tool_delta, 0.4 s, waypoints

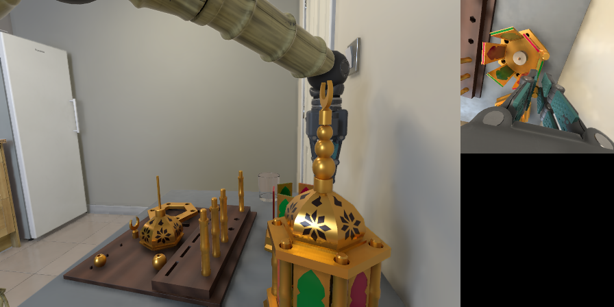R 217 143 553, 0 100 0, 98 0 -18, 12. Base. Camera 334, 0 16 99, 100 3 0

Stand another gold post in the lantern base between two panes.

R500500524500500500496 B500500500
